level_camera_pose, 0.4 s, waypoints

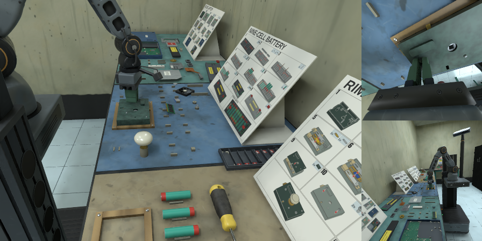R -158 383 787, 0 100 -1, -10 -1 -99, 7. Base. Camera 1225, 2 51 86, 100 -4 0
R460596447500600499490499401007 B500500500

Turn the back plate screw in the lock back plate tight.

R462596449500600499416499445000
